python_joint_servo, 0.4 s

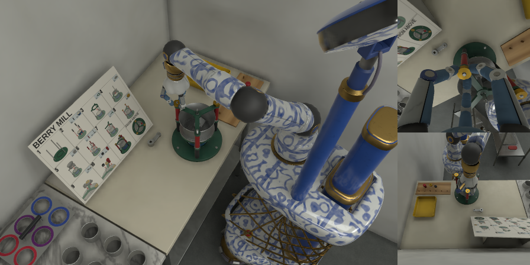R joints -79 47 -83 100 48 77 130, 466 188 189, 2 0 -100, -80 -59 -1, 21, tips 0 -19 146, 18 9 147, -9 14 144. Torso joints 557. Base. Camera -158 788 1222, 38 -44 -82, -75 -66 1
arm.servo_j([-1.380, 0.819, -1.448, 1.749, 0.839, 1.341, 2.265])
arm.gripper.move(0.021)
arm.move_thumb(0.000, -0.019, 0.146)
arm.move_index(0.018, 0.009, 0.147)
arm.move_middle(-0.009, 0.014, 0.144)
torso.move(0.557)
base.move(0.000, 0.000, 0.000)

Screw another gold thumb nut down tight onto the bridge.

arm.servo_j([-1.375, 0.822, -1.445, 1.747, 0.840, 1.339, 2.267])
arm.gripper.move(0.025)
arm.move_thumb(0.000, -0.021, 0.147)
arm.move_index(0.021, 0.009, 0.147)
arm.move_middle(-0.012, 0.015, 0.145)
